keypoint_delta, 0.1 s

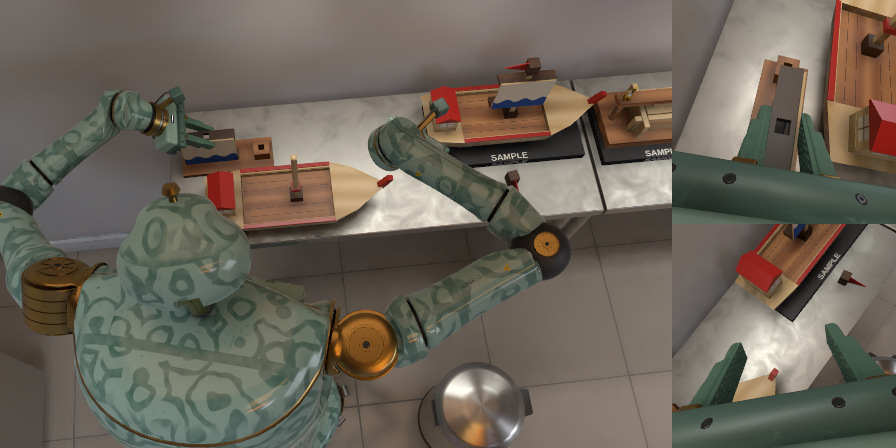R 200 1214 641, 36 81 46, 82 -4 -58, 79. L -248 1381 732, 71 70 9, 12 0 -99, 26. Base. Camera 2342, 2 93 36, 100 -2 0

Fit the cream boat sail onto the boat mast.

R500500500 L500477499497499526503499474 B500500500
